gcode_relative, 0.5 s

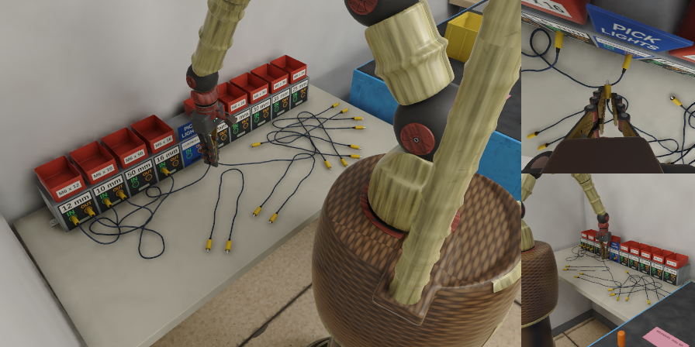R 626 -97 74, 0 -1 -100, 10 -99 1, 11. Base. Camera -44 602 883, 43 -60 -68, -82 -57 -2

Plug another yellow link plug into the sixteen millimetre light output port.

G91 G1 X52.6 Y57.5 Z-16.4 A-0.1 B0.1 C-15.9 S0.4
